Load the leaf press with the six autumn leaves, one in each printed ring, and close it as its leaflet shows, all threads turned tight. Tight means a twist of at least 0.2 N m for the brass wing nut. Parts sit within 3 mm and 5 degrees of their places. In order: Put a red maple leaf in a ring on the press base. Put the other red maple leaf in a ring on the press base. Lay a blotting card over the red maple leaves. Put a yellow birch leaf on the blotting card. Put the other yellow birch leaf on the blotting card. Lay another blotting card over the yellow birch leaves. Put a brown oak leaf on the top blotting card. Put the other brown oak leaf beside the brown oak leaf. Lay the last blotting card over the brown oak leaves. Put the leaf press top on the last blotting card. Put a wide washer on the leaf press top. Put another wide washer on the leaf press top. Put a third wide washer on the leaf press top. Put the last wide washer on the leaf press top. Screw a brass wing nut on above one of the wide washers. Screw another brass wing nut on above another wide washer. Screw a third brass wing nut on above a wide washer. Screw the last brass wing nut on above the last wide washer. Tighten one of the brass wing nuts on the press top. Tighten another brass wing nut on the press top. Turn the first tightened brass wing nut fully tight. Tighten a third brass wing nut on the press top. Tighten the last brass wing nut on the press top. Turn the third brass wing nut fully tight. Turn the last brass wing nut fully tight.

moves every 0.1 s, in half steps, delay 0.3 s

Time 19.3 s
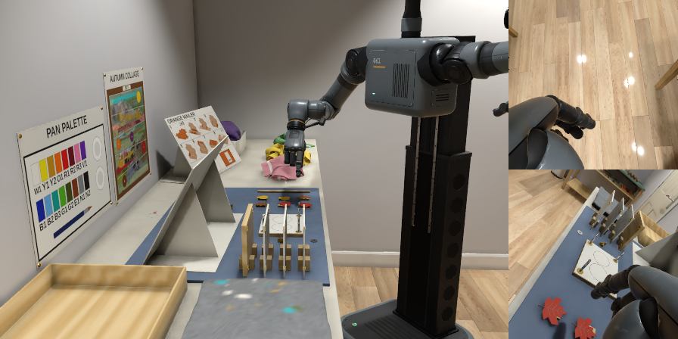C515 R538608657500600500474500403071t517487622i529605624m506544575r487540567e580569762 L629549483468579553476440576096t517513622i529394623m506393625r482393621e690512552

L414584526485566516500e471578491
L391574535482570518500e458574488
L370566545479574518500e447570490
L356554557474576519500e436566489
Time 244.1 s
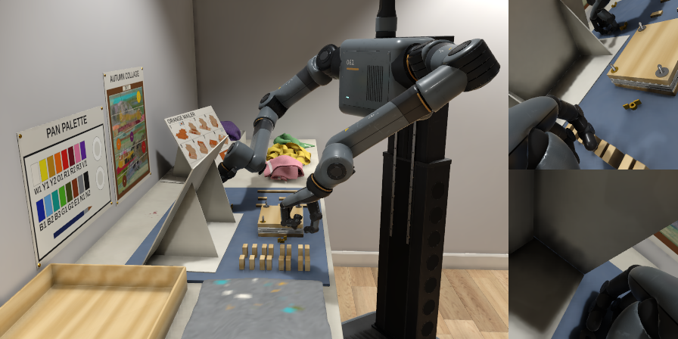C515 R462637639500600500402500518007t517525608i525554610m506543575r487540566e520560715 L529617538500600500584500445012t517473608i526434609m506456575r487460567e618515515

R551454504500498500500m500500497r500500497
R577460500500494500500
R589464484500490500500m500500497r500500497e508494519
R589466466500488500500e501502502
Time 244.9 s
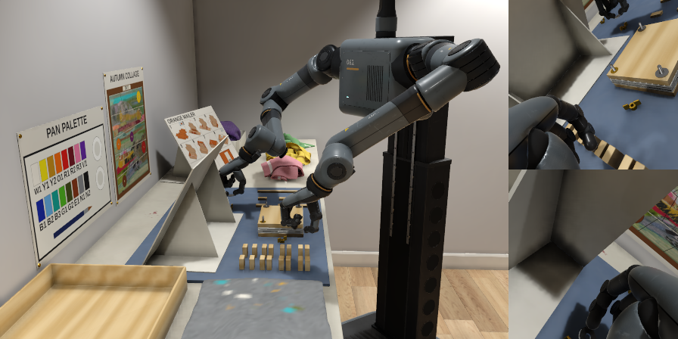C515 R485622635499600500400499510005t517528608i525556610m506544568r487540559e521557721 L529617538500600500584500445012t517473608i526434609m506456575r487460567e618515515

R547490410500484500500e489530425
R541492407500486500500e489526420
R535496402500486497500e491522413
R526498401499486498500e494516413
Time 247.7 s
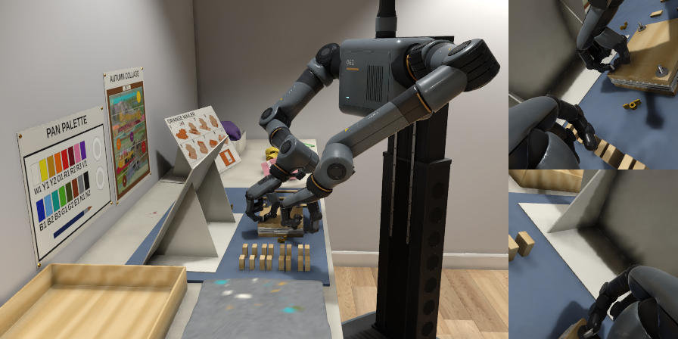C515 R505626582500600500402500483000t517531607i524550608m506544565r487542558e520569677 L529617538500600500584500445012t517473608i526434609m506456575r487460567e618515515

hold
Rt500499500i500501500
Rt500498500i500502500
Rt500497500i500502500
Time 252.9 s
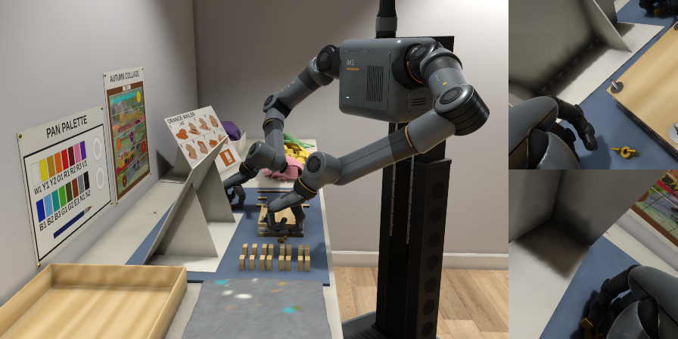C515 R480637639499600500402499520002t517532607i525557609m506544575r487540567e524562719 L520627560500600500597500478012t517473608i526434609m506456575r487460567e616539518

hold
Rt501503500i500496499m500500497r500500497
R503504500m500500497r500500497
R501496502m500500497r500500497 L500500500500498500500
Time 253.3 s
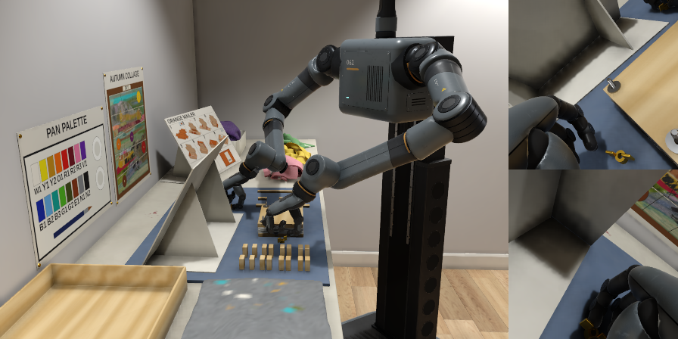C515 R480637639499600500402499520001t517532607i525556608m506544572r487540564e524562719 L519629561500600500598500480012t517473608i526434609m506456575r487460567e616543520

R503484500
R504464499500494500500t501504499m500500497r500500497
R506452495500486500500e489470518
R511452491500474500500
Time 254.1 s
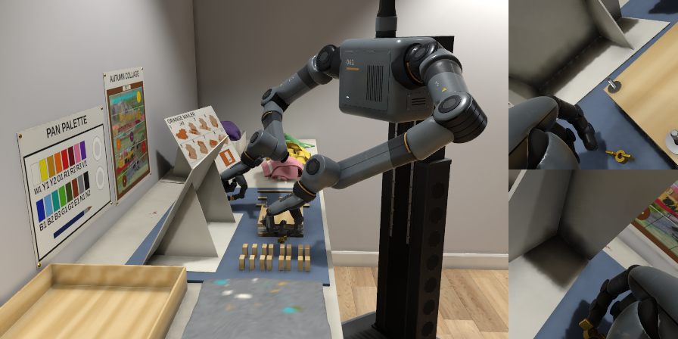C515 R482627637499600500400499503001t517533607i525556609m506544567r487541559e522555724 L519629561500600500598500481012t517473608i526434609m506456575r487460567e617544520

R528476474499460498500
R530480474499460498500
R530482474500462500500e490476506
R531484471500462500500
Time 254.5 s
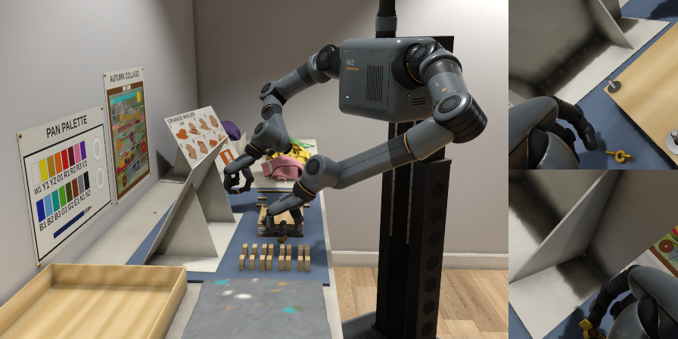C515 R487621633499600501402500478001t517533607i525556609m506545566r487541558e521551726 L519629561500600500598500481012t517473608i526434609m506456575r487460567e617544520

R531488471499462498500
R532492470500462497500
R532494470500462500500
R532496470500462500500
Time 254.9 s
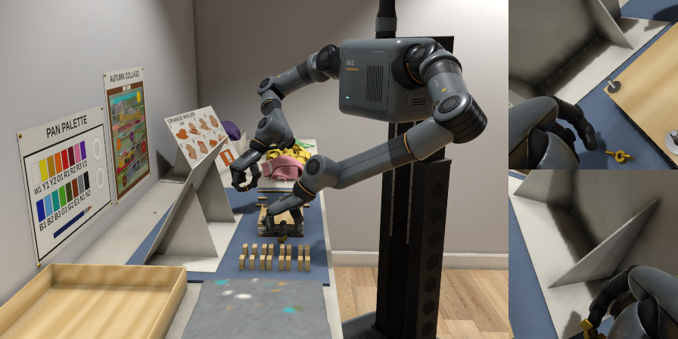C515 R495617626500600500415500448001t517533607i525556609m506545566r487541558e519546728 L519629561500600500598500481012t517473608i526434609m506456575r487460567e617544520

R532500470500462500500
R532502470499462498500
R529506473499464498500
R523508478500472500500
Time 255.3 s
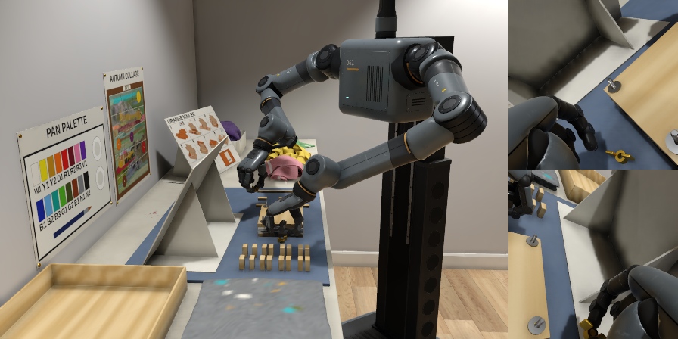C515 R502616619499600501433500426001t517533607i525556609m506545566r487541558e517545726 L519629561500600500598500481012t517473608i526434609m506456575r487460567e617544520

R518510484502480499500
R509506492499488498500
hold
hold
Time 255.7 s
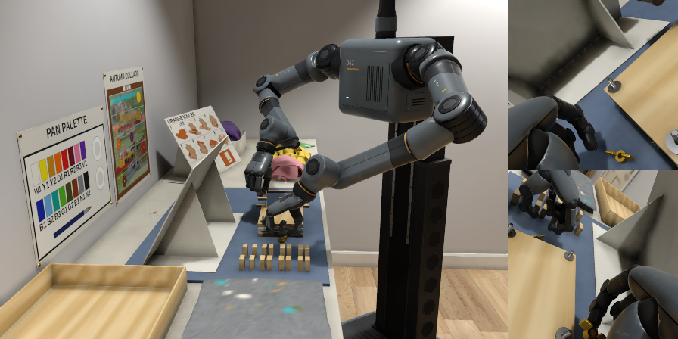C515 R507618615500600501451500413001t517533607i525556609m506545566r487541558e515545723 L519629561500600500598500481012t517473608i526434609m506456575r487460567e617544520

hold
R505506496e496500493 L499510514
R508512491 L499520527500502500500
R506514492 L499526527
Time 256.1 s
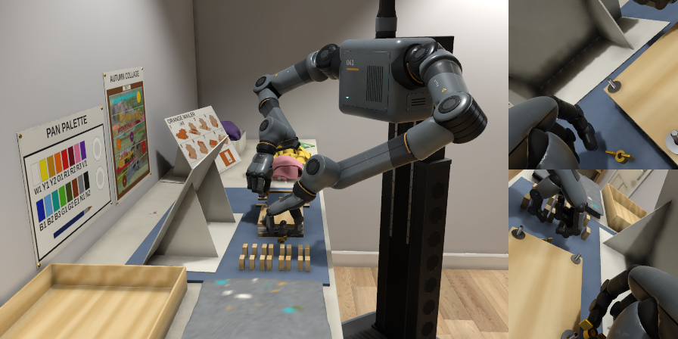C515 R507618614500600500453500412001t517533607i525556609m506545566r487541558e515545723 L519629561500600500598500481012t517473608i526434609m506456575r487460567e617544520

R503512497 L500528518
R500512500 L501526510
R500512500 L501522504
R500514500 L500512500
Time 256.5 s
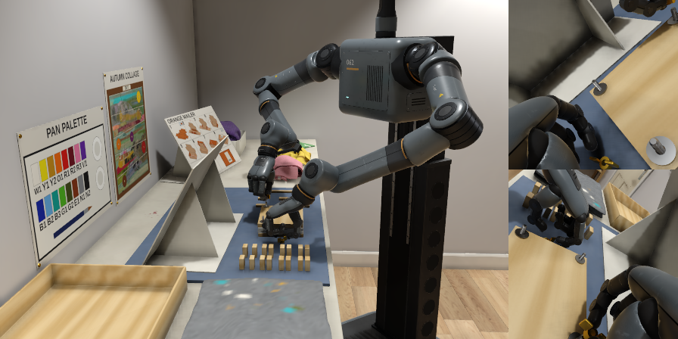C515 R509621613500600500453500412001t517533607i525556609m506545566r487541558e515546722 L519634566500600500598500480012t517473608i526434609m506456575r487460567e615549523

R500516500
R500516500 Li500499500
R500514500 Lt500501500
R500510500
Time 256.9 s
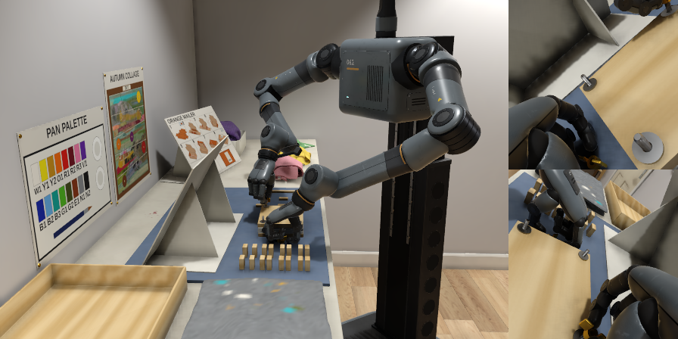C515 R509624613500600500453500412001t517533607i525556609m506545566r487541558e516548721 L519636566500600500598500480012t517474607i526434609m506456575r487460567e615551524

Lt500501501i500499501
hold
hold
hold
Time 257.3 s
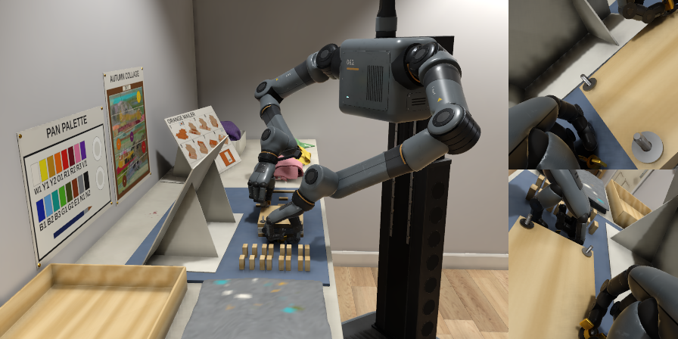C515 R509626613500600500453500412001t517533607i525556609m506545566r487541558e516549721 L519636566500600500598500480012t517474607i526434608m506456575r487460567e615551524

hold
hold
hold
hold
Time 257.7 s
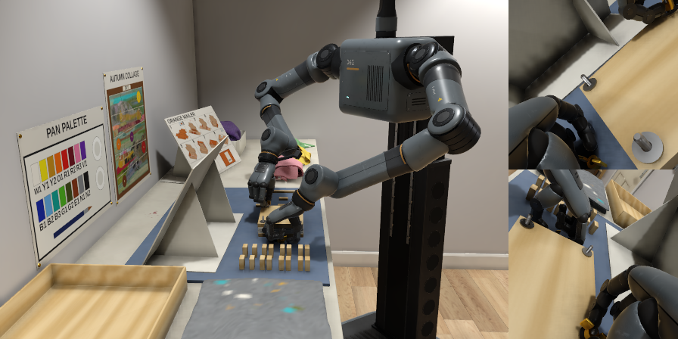C515 R509626613500600500453499412001t517533607i525556609m506545566r487541558e516549721 L519636566500600500598500480012t517474607i526434609m506456575r487460567e615551523

Li500498501
Rt500502499i500498499 Lt500496501i500504501
Rt500499500i500499500 L500504497t500496500
R498490501i500501500 Li500505500
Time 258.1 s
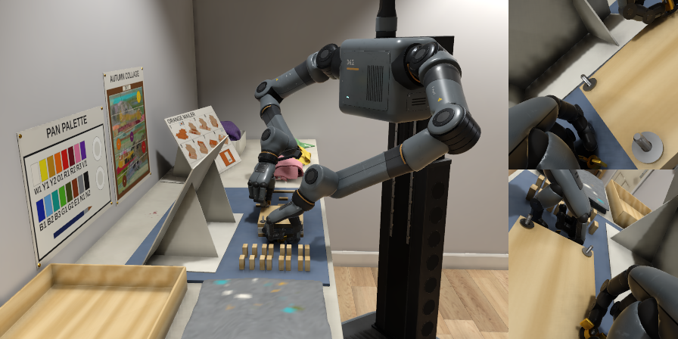C515 R509626613500600500453499412001t517533607i525556609m506545566r487541558e516549721 L519636566500600500598500480012t517474607i526434609m506456575r487460567e615551523

R498470501t500498500i500502500 Lt500497500i500506500
R493456504501504502500t500498500i500502499 Lt500498500
R481458508500512500500t500495500i500507500m500499502r500499502 L503504497i500505500
R467470523500524500500t500494500i501509500m500499505r500499505 Lt500498500i500505500
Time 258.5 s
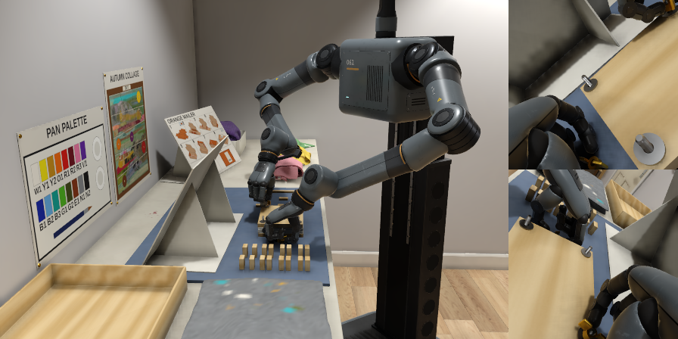C515 R508623613500600500453500412003t517532607i525557609m506545566r487541558e516548722 L519636566499600500598501480006t517470608i525438609m506456575r487460567e615551524

R456484538500532500500t501496500m500500506r500499506 Lt500497500i500505500
R451496547500536500500m500500506r500500505 Li500505500
R451502550500538500500m500500504r500500504e511486522 Lt500500499i500501499
R453504550500538500500m500500503 Lt500498498i500503497m500500498r500499498
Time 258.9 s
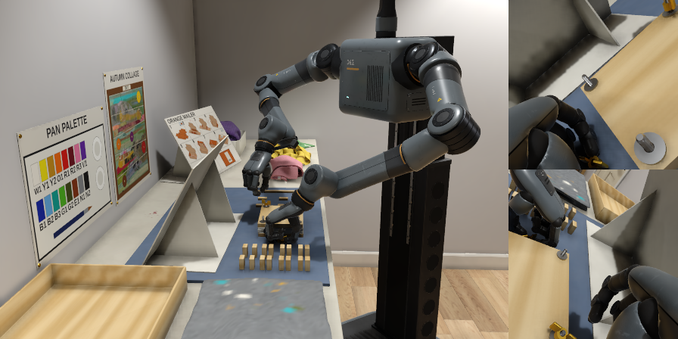C515 R502616618500600500439500420012t517526607i526565609m506544570r487540563e516544725 L519636566499600500598501480002t518468608i525442609m506456575r487460567e615551524

R455506552501538502500 Lm500500497r500500497
R455508552501538502500m500500501 Lt501496499i500504498
R455510552500538500500 Li500504499m500500497r500500497
R455510552500538500500 L502498499m500500497r500500497
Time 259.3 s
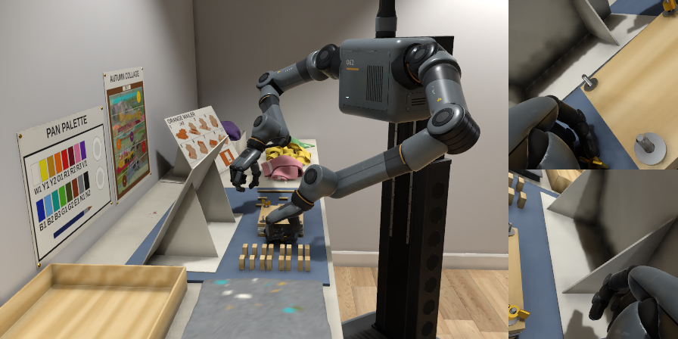C515 R492617629500600500419500441013t518526607i526566609m506544574r487540566e519541730 L519636566500600500598500480001t517468607i525444608m506456573r487459565e615551524

R453510553501540502500 L502490499t500497499m500500497r500500497
R452512552501538502500e504496505 L502474499
R453512550500538500500 L501454502500504500500m500500497r500499497
R453512550500538500500 L506440510500514500500
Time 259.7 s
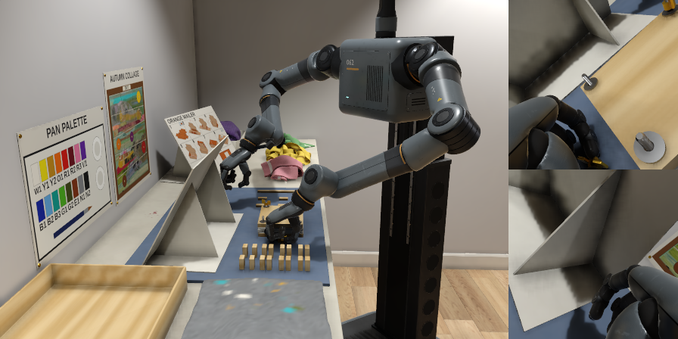C515 R481619640500600500406500466013t518526607i526566609m506544575r487540567e522541733 L519636566500600500598500480001t517467607i525444609m506456569r487460561e615550523

R455514549500538500500 L518434521500526500500
R452514549501538502500 L529436533500532500500t501497499m500499498r500499499
R451512547501538502500 L539448543500534500500
R448512544500538500500 L539468543502530499500
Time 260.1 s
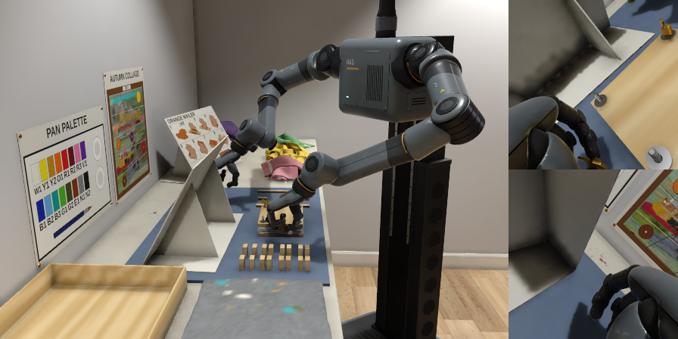C515 R471622651500600500400500494013t518526607i526566609m506544575r487540567e522541734 L521624568500600500595500470001t517467607i525444609m506456567r487459559e616541519

R449514541500538500500e491510487 L533488535502524499500
R444516540501538502500e487510482 L522500523500516497500
R440516535501538502500e486518475 L510502512
R440514525500538500500
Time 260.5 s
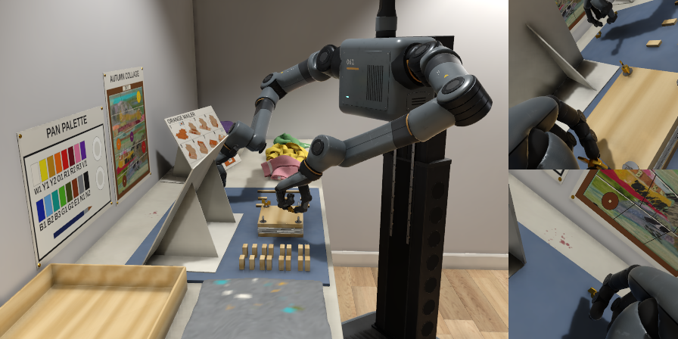C515 R460625661501600500403501523013t518526607i526566609m506544575r487540567e522544732 L529617576499600500587501451001t517467607i525444609m506455565r487458558e617533517

R439512515500536500500
R444510503501532502500
R457508492501526502500
R474504488501516502500
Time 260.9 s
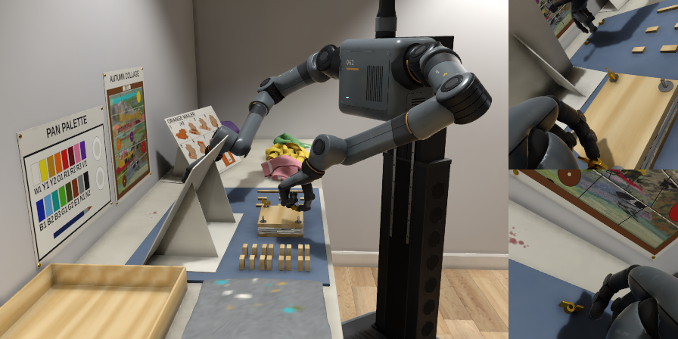C515 R447628667501600500413501549013t518526607i526566609m506544575r487540567e518549725 L530617578500600500585500448001t517467607i525444609m506455565r487458558e616532517

R489500493
hold
R500498500498500501500
hold
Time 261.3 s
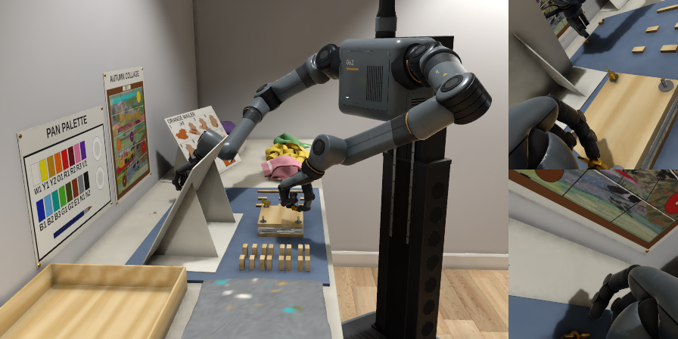C515 R441630665501600501420500560013t518526607i526566609m506544575r487540567e516552717 L530617578501600500585499448001t517467607i525444609m506455565r487458558e616532517

R499512498 L503504500
R497530497 L505512503
R499540496 L507516505
R499536498 L504516502
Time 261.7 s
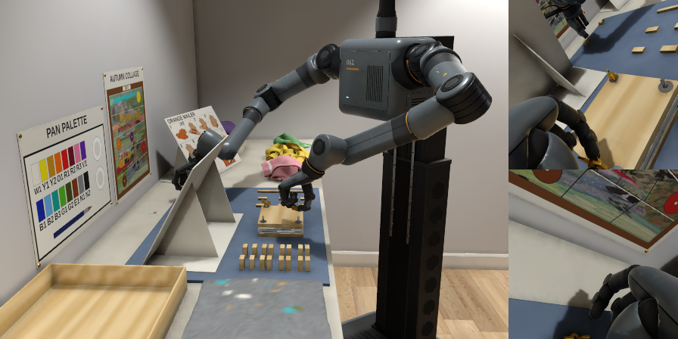C515 R440630665500600500420500560013t518526607i526566609m506544575r487540567e516553717 L530617578501600500585500448001t517467607i525444609m506455565r487458558e617533517

R500526500 L502512499
L500512500
L501512502
Rt499500501i500500501 L500514500
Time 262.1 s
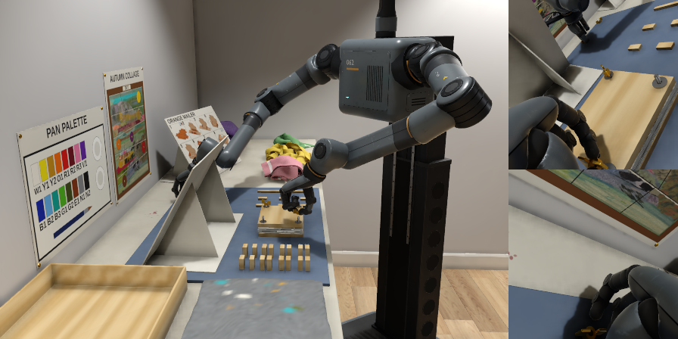C515 R440638664500600500420500560013t518526607i526566608m506544575r487540567e516556714 L531620578501600500585499448001t517467607i525444609m506455565r487458558e617535517

L499516498
L500518500
L500514500
Rt499500501
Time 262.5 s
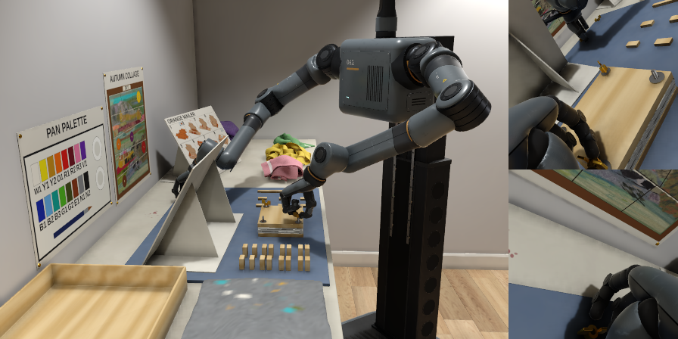C515 R440638664500600500420500560013t518526607i526566609m506544575r487540567e516556714 L531623578500600500585500448001t517467607i525444609m506455565r487458558e617536518

hold
L500502500
hold
Rt500505500i500495500 Lt501498499i500502499
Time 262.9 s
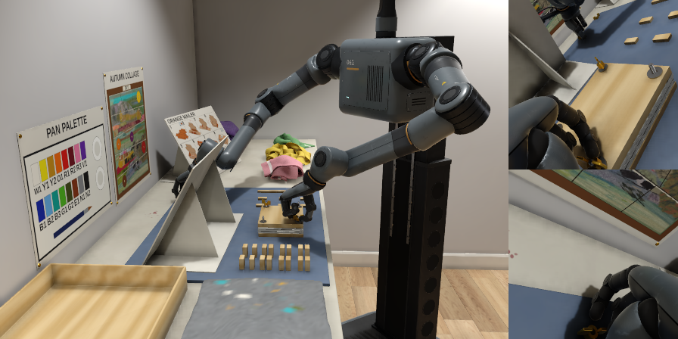C515 R440637664500600500420500560012t517526608i526566609m506544575r487540567e516556714 L531625578500600500585500448001t517467607i525444608m506455565r487458558e617538518

Lt500500501i500501500
Ri499495500 Lt500501500i500499500
Ri499495500 Lt500502500i500498500
Ri500495500 Lt500503500i500497500
Ri500495500 Lt500503500i500497500
Rt500502500i500495500 Lt500504500i500493500m500501504r500501503
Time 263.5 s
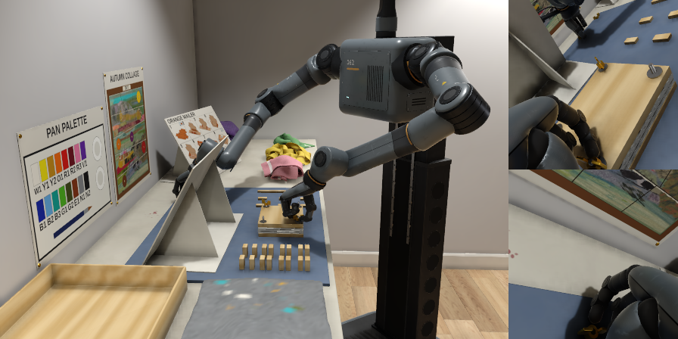C515 R440637664500600500420500560006t517530607i525562609m506544575r487540567e516556714 L531625578501600500585500448003t517468607i525443609m506455565r487458558e617538518

Rt500503500i500495500 Lt500502500m500501506r500501505
Rt500504500i500495500 Lm500501507r500502506
Rt500501500i500498499 Lm500500505r500501505
Rt501503498i500497497m500500497r500500497 Lm500500504r500500504
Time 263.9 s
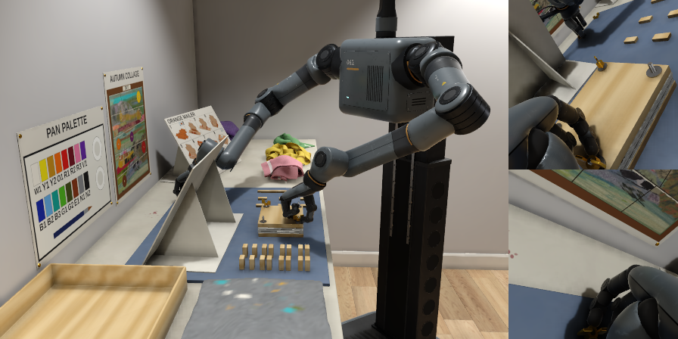C515 R440637664500600500420500560003t517531607i525557609m506544575r487540567e516556714 L531625578501600500585500448009t517472607i525438609m506456567r487459560e617538518

hold
Rt501504499i500495498m500500497r500500497 L500488500
Rm500500497r500500497 L500470500
L502456493
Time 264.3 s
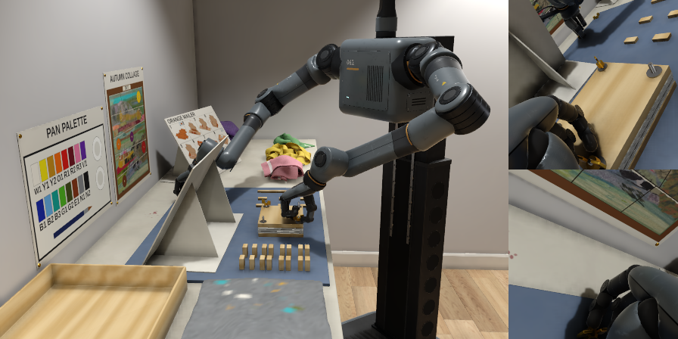C515 R440637664500600500420500560001t517532607i525556609m506544574r487540566e516556714 L531625578500600500585500448010t517472607i526435609m506456573r487460565e617538518

Rm500500497r500500497 L510450481
L523456456500502500500
Rm500500497r500501498 L535472430500504500500
L545490414500504500500
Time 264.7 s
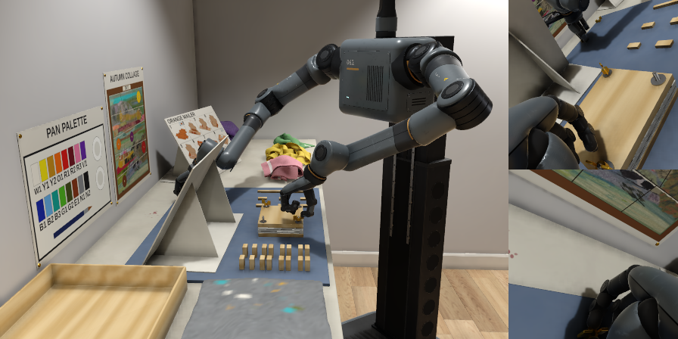C515 R440637664500600500420500560001t517532607i525555609m506544570r487540562e516556714 L532618577500600500585500448010t517472607i526435609m506456575r487459566e619532516

Re500500500 L547504410500504500500e541434499
Rm500501498r500501498 L539514422e527448501
L527522443500502500500e511468501
L518520466e503484500
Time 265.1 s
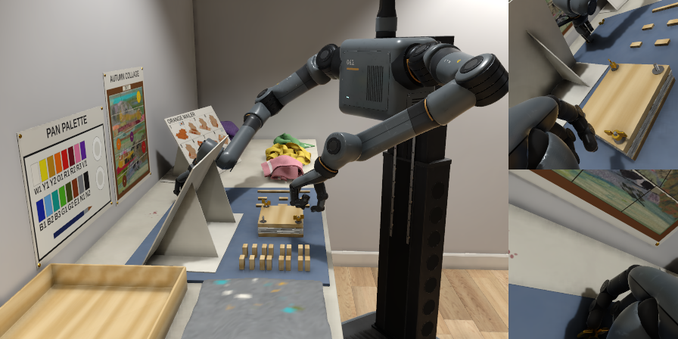C515 R440637664500600500420500560001t517532607i525555609m506544567r487541559e516556714 L540613562500600500584500446010t517472607i526435609m506456575r487459566e629517515

Le500494500
R501500502 L500502497
R501490502
R505472503500496500500
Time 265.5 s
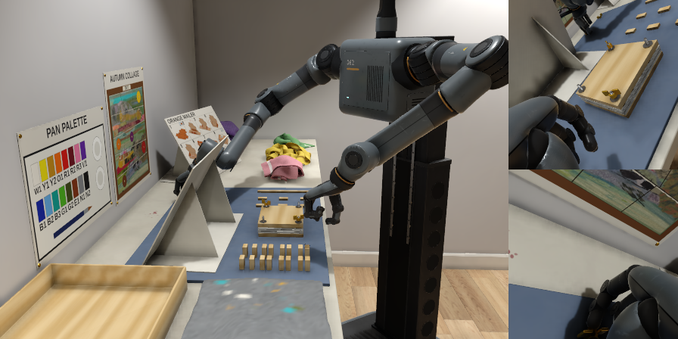C515 R440637664500600500420500560001t517532607i525555609m506545565r487542558e516556714 L546617551499600500584501445010t517472607i526435609m506456575r487459566e630513515

R515452505500492500500e500470534
R531446508500482500500e506460550
R546450505500472500500e515456561
R558456498500464500500
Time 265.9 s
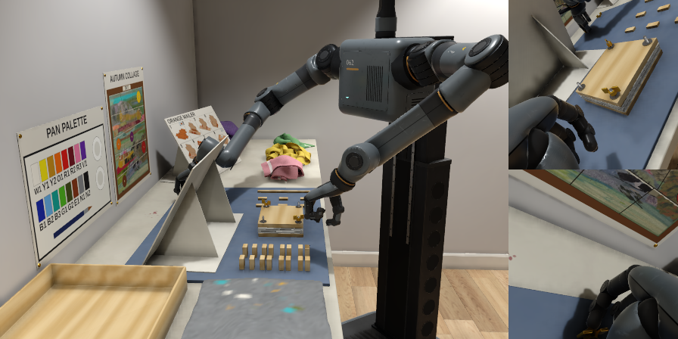C515 R441635664500600500419500559002t517532608i525555609m506545565r487542558e516555716 L545617551500600500584500445010t517472607i526435609m506456575r487459566e630513515

R563462488500462500500
R563468478502462499500
R562474468500462497500
R560478462499462498500
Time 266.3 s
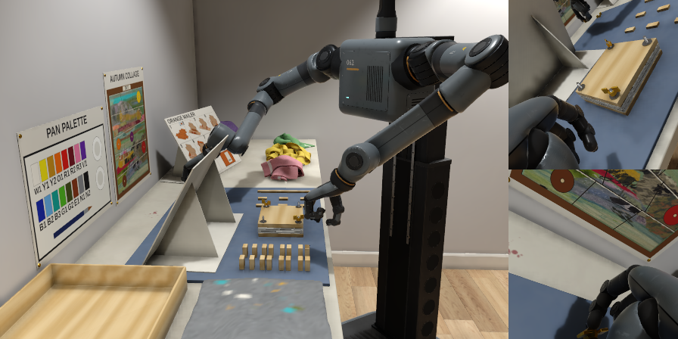C515 R451623665499600500408499540002t517532608i525555609m506545565r487542558e520544731 L545617552500600500584500445010t517472607i526435609m506456575r487459566e630513515

R559482458500462500500
R556484455500462500500
R555486450500462497500e498486504
R554490449500462497500e496490498
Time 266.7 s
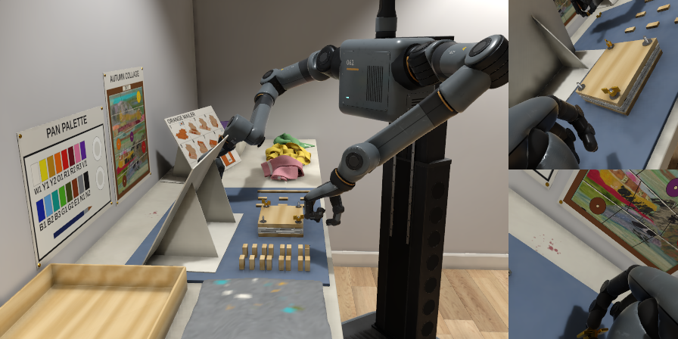C515 R465618658499600500401499512002t517532608i525555609m506545565r487542558e523539736 L545617551500600500584500445010t517472607i526435609m506456575r487459566e630513515

R551490446500462500500
R550492444500462500500
R547494441499462498500
R544496441499462498500
